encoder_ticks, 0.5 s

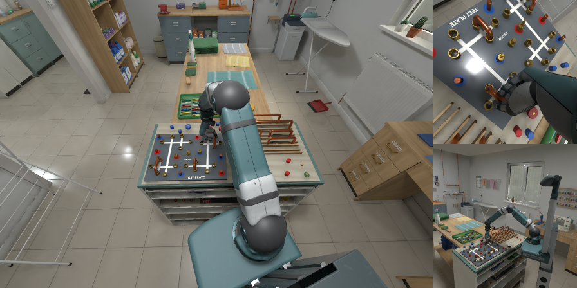R joints 3 48 85 47 -75, 595 -58 79, -19 -57 -80, 25 76 -60, 11, tips 15 32 124, 23 59 125, 7 58 125. Torso joints 727. Base. Head -21 51. Camera 11 146 792, 58 -22 -78, -35 -94 0
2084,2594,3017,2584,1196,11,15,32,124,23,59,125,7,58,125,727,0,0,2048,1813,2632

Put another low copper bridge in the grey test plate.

2085,2597,3019,2580,1194,0,15,38,123,23,56,125,7,56,124,727,0,0,2048,1813,2632
